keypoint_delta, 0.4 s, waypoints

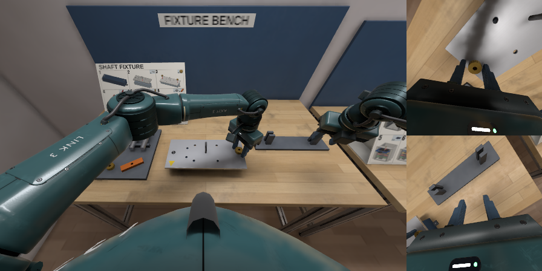R 401 347 322, 17 91 37, 91 -1 -40, 40. L 139 430 341, 0 100 0, -55 0 84, 38. Base. Head 0 46. Camera 495, 0 72 70, 100 0 0

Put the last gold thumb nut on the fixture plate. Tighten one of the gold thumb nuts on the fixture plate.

R500500500 L496473500495500505504500497 B500500500 E500500
